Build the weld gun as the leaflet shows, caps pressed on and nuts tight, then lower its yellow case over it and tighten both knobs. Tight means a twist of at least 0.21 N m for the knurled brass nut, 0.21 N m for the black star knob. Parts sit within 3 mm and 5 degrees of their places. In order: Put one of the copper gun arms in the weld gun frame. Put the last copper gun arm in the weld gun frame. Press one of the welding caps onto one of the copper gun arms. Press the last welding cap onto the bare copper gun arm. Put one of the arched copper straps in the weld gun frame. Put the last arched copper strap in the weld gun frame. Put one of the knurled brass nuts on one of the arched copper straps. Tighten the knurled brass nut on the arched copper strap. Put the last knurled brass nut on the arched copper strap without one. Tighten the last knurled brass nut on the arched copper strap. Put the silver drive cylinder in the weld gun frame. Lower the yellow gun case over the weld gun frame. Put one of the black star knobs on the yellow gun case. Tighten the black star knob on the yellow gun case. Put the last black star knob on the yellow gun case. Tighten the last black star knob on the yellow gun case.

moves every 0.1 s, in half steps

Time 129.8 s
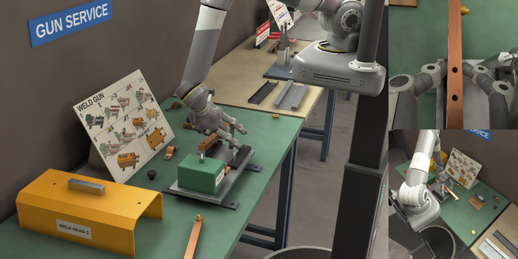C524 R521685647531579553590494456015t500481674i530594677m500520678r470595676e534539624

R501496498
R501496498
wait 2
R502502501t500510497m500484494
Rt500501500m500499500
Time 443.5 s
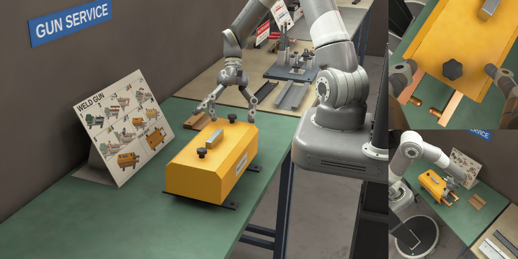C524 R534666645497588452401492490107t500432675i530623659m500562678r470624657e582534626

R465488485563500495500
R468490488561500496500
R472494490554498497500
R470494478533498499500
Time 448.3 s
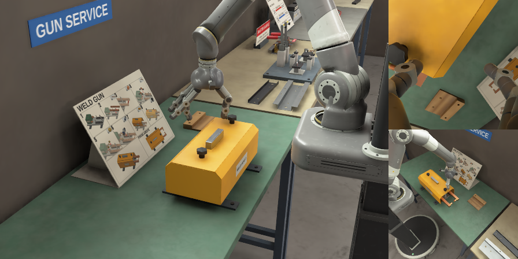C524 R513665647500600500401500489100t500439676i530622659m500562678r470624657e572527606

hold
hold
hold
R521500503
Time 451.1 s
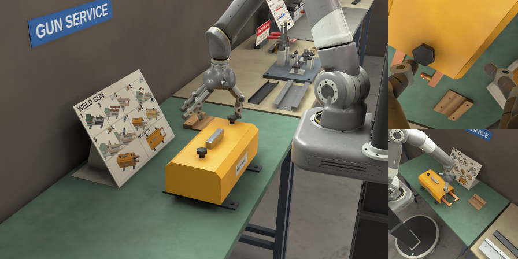C524 R524665648500600500401500488108t500431675i530623659m500562678r470624657e577525605

Rt500504501
R503488499t500512501i500502498m500492500
R505466498499500502500t500512500m500489500
R521460492499498506500m500489500
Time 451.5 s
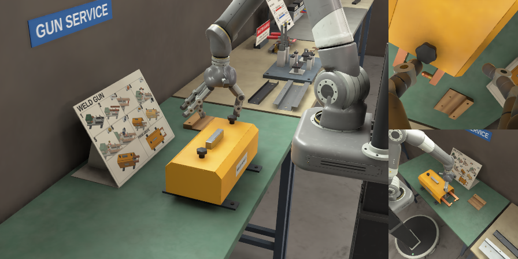C524 R524663648500600500401500488097t500438676i530622659m500559678r470624657e579523603

R544478484499496513500t500507500m500488500
R554496482496494514500t500505500m500488500
R546500485497494512500t500505500m500488500
R528500491t500508500m500488500
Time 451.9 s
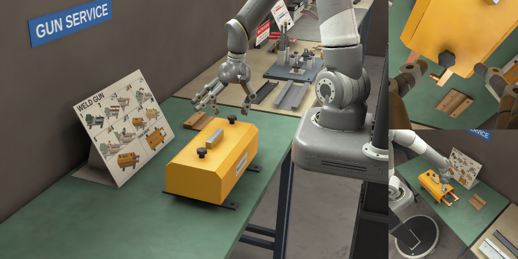C524 R534659645490599499402490484072t500447676i530621660m500543678r470624657e589519596

R511500494499500502500t500511500m500495500
Rt500512500m500495500
Rt500512500
Rt500504499i500502498m500490498r500499501
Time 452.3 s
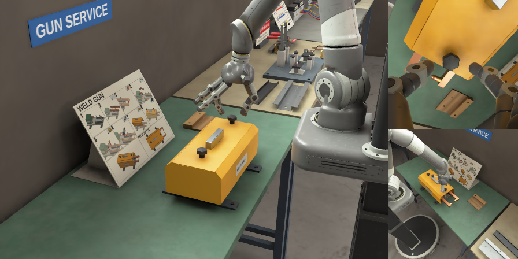C524 R535659644489599498402489484056t500457676i530621660m500536678r470624657e590519595

Rt500503500i500503497m500498500r500501500
R500506500t500510500m500492500
R502520501t500512500m500489500
R502528501t500512500
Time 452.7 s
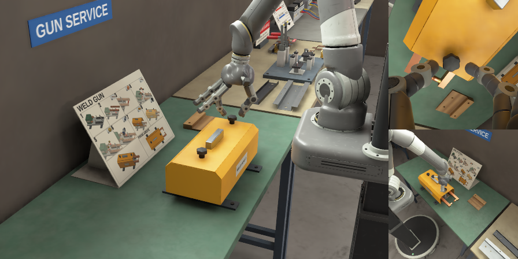C524 R535661644489599498402489484037t500467676i530621661m500527678r470624658e589519597

R500526500t500511500m500495500
R500516500t500505500m500501500
R501510498t500506498i500503498m500488496r500499500
Rt500513495i500499501m500474490r500496503
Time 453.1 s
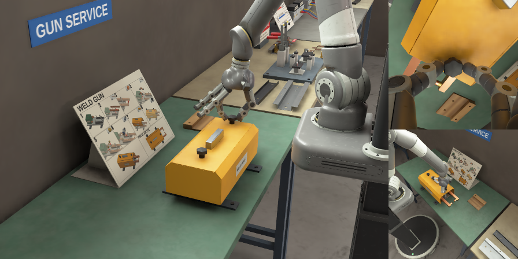C524 R536664644489599498402489484029t500473676i530621661m500525678r470624658e587520599

Rt500519492i500495504m500465484r500493506
R500502500500518500500i500492506m500467485r500493506
R500502500500552500500t500520493i500492506r500494504
R500502500500576500500t500519493i500492506m500467486r500495504
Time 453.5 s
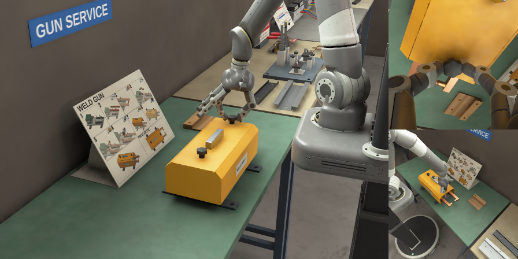C524 R535665644489599500401489502026t500473675i530614665m500523677r470613667e587520598

R501502498499584502500i500492505r500495503
R501502498499582502500i500492505r500494504
R500502500500566500500
R500502500500536500500i500493504r500495503
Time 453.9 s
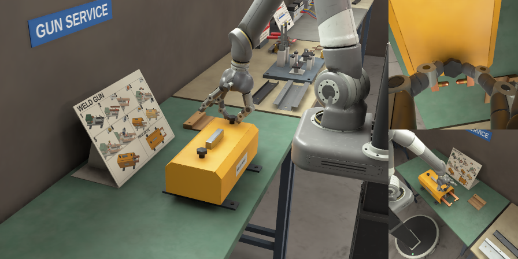C524 R535665644491599506417489555026t500474675i530606671m500523677r470606671e585519594

hold
hold
R501502498500536500500i500496502r500498501
R501502498500572500500
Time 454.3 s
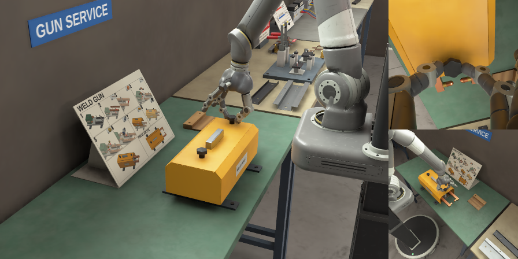C524 R535665644491599507422489561025t500474675i530601674m500522677r470603673e584519594

R501502498500582500500
R501502498500584500500i500498501r500498501
R503502499498582499500
R503502499500558500500
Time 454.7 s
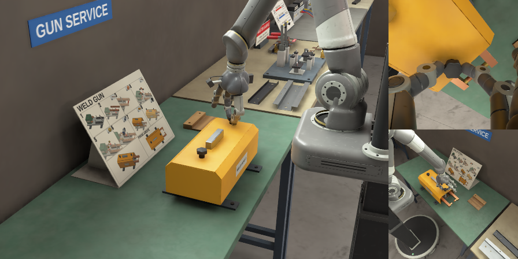C524 R534665644497599511476489597025t500474675i530598675m500522678r470601674e580520591

R509502500500526500500
Ri500499500m500469486r500498501
hold
Rt500516495i500499500m500473489
Rt500507498i500501500m500488496r500501500
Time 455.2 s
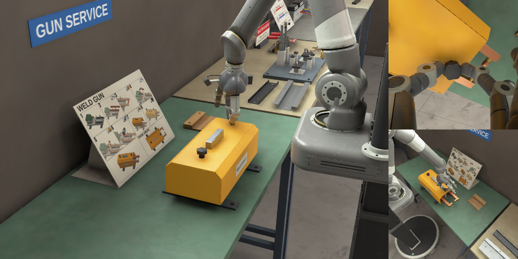C524 R534665644498599511485489598025t500474675i530596676m500522678r470599675e580520591

Rt500499500m500501500
Rt500498500m500502500
Rt500497500m500502500
R504500500t500496500m500502500
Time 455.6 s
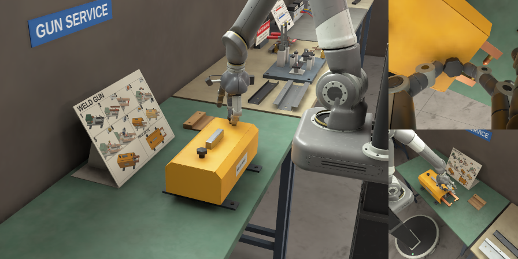C524 R536665644498599511487489599031t500472675i530597676m500526678r470601675e580520591

Rt500490500i500511494m500509499r500509494
Rt500492500i500519488m500510499r500515490
Rt500495500i500520487m500507500
Ri500516488m500502500r500512491
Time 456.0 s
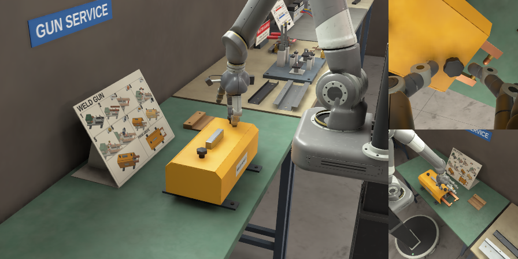C524 R536665644498599511487489599047t500464675i530616664m500535678r470614666e580520591

Ri500510492m500500501r500510492
Ri500506494r500509493
Ri500504497
Rr500503497
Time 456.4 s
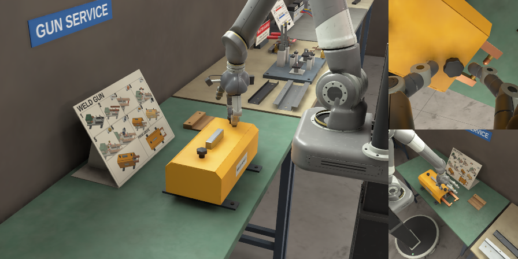C524 R535665644498599511487489599047t500464675i530624657m500535678r470623659e580520591

hold
R500498500t500497501m500502500r500503497
R503474499t500489501m500511500r500504496
R507442499t500488501
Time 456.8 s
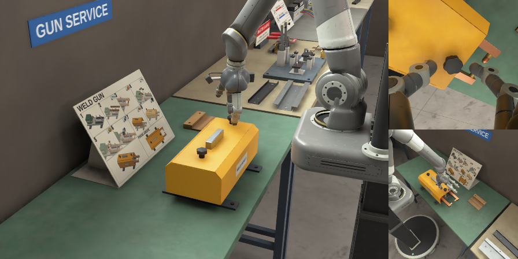C524 R536661644498599511487489599057t500459676i530624657m500540678r470622660e582519589

R524422491t500491500
R540418483r500503497
R544428480
R540442485
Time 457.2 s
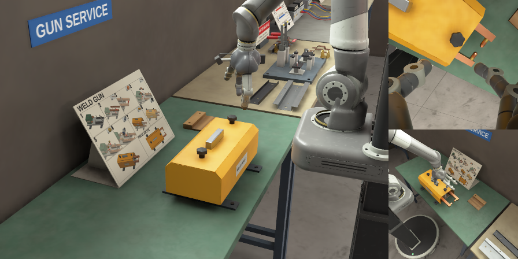C524 R544644640497599511487488599069t500453676i530624657m500545678r470621660e599515579

R524466491
Rr500503497
R500500500
hold
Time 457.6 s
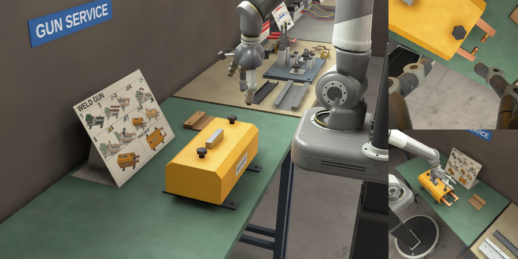C524 R546641639498599511488489599069t500453676i530624657m500545678r470620661e605515576

Rr500503497
hold
Rr500503497
Rr500503497
Rr500503497
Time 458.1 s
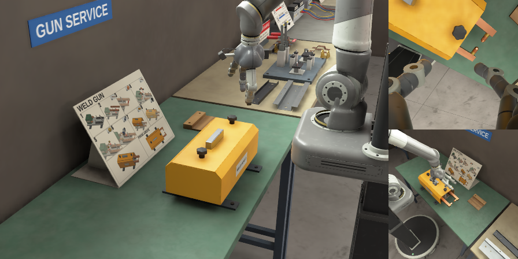C524 R546641639498599511487489599069t500453676i530624657m500545678r470618663e604515576

Rr500507494
hold
Rr500507494
hold
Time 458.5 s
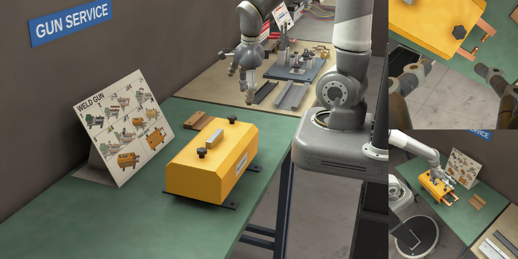C524 R546641639498599511487489599069t500453676i530624657m500545678r470624658e604515576

hold
hold
hold
hold
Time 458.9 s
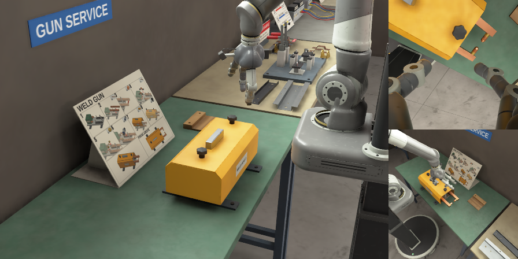C524 R546641639498599511487489599069t500453676i530624657m500545678r470625657e604515576

done
